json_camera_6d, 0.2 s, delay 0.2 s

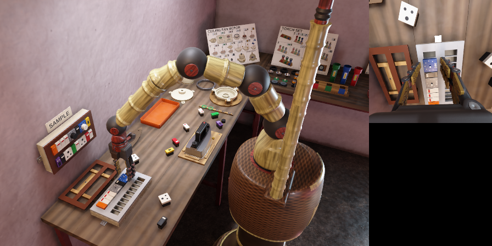R -275 229 1424, 0 79 61, 88 28 -37, 58. Base. Camera 1122, 0 -80 -61
{"arm": {"position": [-0.275, 0.229, 1.424], "rotation": [0.467, -0.540, 0.700, 0.884, 0.284, -0.371], "gripper": 0.058}, "base": [0.000, 0.000, 0.000]}

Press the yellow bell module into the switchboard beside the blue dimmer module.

{"arm": {"position": [-0.218, 0.177, 1.452], "rotation": [0.868, -0.299, 0.396, 0.496, 0.528, -0.689], "gripper": 0.058}, "base": [0.000, 0.000, 0.000]}
